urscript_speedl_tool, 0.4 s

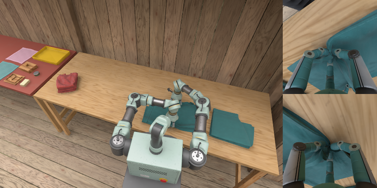R 262 1213 984, 0 100 0, 97 0 23, 13, tips 0 -21 141, 10 5 137, -9 6 137. L 196 1199 768, 0 100 -1, -96 0 29, 5, tips 0 12 143, 7 -4 142, -10 -5 143. Base. Camera 1226, -2 74 67, 100 3 0

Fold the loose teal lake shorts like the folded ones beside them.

speedl(in_tool([-0.006, -0.005, 0.001, 0.00, 0.00, 0.00]), a=5) # right
rq_move(145) # right
set_thumb([0.000, -0.075, 0.017]) # right
set_index([0.031, 0.016, 0.017]) # right
set_middle([-0.034, 0.021, 0.021]) # right
speedl(in_tool([0.000, 0.001, 0.001, 0.00, 0.00, 0.00]), a=5) # left
rq_move(229) # left
set_thumb([0.000, 0.000, 0.000]) # left
set_index([0.000, 0.000, 0.000]) # left
set_middle([0.000, 0.000, 0.000]) # left
set_base([0.000, 0.000, 0.000])
